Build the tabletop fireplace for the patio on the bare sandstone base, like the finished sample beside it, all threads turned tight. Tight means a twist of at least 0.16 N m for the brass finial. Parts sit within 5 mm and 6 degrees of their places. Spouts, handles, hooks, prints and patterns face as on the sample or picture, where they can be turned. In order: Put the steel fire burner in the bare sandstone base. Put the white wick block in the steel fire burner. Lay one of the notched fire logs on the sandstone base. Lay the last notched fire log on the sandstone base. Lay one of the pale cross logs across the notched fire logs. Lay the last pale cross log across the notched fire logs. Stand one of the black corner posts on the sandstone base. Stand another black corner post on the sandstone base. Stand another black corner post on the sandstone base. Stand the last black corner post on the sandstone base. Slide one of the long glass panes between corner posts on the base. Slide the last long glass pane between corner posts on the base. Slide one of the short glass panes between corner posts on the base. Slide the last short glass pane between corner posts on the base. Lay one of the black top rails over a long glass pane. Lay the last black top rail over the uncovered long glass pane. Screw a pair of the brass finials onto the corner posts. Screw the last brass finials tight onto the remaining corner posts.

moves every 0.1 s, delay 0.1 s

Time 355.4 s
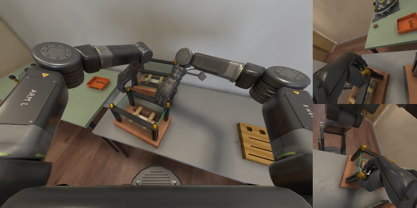C553 R517608337500600500428500431031t515524624i521570625m504570625r487570622l472572609e592555310 L461608367500600500595500531031t515476624i521430625m504430625r487429622l472428609e437542316 E500551

Rt500504500m500495500r500495500 L500499498i500504500m500504500
Rt500504500i500495500m500495500r500495500l501495500 Lt500495500i500504500m500504500r500506500l500505500
Rt500504500i500497500m500495500r500495500l501495500 Lt500496500i500504500m500504500r500506500l500504500
Rt500499500i500500499m500495500r500495500l500495500 Lt500501500i500505500m500504500r500506500l500504500
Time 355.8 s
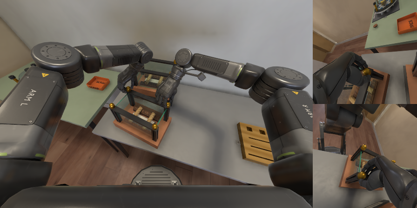C553 R517609337500600500428500431023t515528624i521566626m504565625r487565622l472566609e592555310 L461608367500600500595500531023t515472624i521434625m504434625r487436622l472433609e437542316 E500551

Rm500495500r500495500l500496500 Li500499500m500505500r500506500l500504500
R500500499500501500500m500495500r500495500l500496500 L500499499500501500500t500493498i500503499m500500499r500501500
R500499499500507500500i500501500m500494500r500494500l500496500 L500499499500507500500t501484496i500505498m500500499
R501499499500516500500t500506499i500499500m500499499r500499500l500500501e513496494 L500499499500516500500i500506498
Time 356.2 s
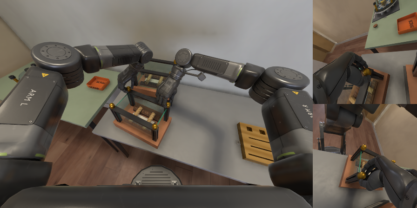C553 R517609337500600500427500432021t515526624i521566625m504559626r487558622l473560609e593556310 L462609367500600500596500530021t515471624i521435625m504436625r487442622l472438609e437542316 E500551

R501499499500531500500t501509498i500497499m500499498r500501500l500501500 L499499499500532500500t500488497m500503499
R501499498501544500500t501511497i500495499m500499498r500502500l500501500 L500499498500546500500t500490497i499507498m500504499
R501499498501549500500t502510498i500494499m500497499e533487480 L499498498501551500500e468482490
R500498498500548500500t503510498i499493499 L499498498501549500500t500489497i499508498
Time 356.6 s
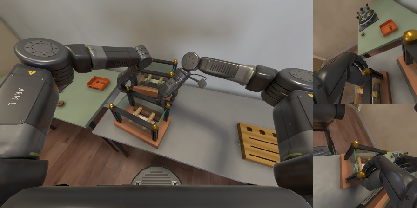C553 R517609337501600500404501473015t514531623i521566625m504557624r487558622l472560609e604552303 L461609366500600500598500480019t516469624i521435625m504436625r487441622l472438609e426536313 E500551

R499498498500543501500t503511497i499491498e516473487 L499499498500544500500t500487496i500509497m500505498e481493494
R499498498500537501500t503512496i499490497m500498499 L499499499500538500500t501485495i500510497
R499498498500534500500t503513496 L499498499500535499500
R499499498500532500500t503514496i500489497m500497499r500499500l500499500e498477498 L499498499500533499500l500501500e472496487
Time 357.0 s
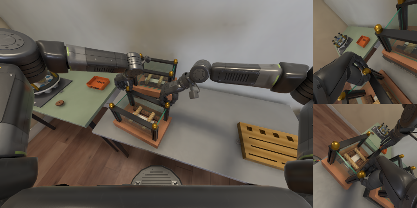C553 R517608338500600500403500526014t514532623i521566625m504556624r487558622l472559609e609543299 L462608367499600500573500432018t516469624i521436625m503436625r487441622l472438609e417533310 E500551

R498499498500533500500t504514496 L499498499500533500500t500485496
R499498498500534500500 L499498499500534500500
R499499498501535500500 L499498499500536499500e473501484
R499499498501541499500 L499498499500543499500
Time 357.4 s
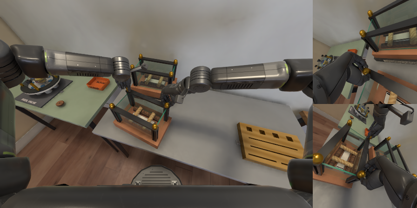C553 R518609337500600499425501567012t513533623i522566625m504554624r487557622l472559609e608538299 L462609367500600499532500405018t516469624i521436625m503436625r487441622l472439609e406533304 E500551

R498498499501547499500 L499499499500549500500e474499481
R498498499501544500500i499488497 L499499499501545499500e484495486
R499498500501537500500 L499498500501537499500
R499498500500532500500e472499515 L499498500500532499500
